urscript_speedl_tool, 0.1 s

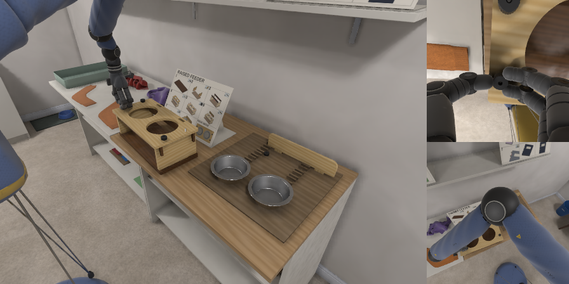R -445 529 1102, 0 100 0, 67 0 -74, 13, tips 0 -18 158, 15 17 160, -15 18 160. Base. Camera 685, 0 56 83, 100 0 0

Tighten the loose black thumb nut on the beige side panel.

speedl(in_tool([0.008, -0.002, -0.001, 0.01, -0.01, 1.95]), a=5)
rq_move(255)
set_thumb([0.000, 0.000, 0.000])
set_index([0.000, 0.000, 0.000])
set_middle([0.000, 0.000, 0.000])
set_base([0.000, 0.000, 0.00])
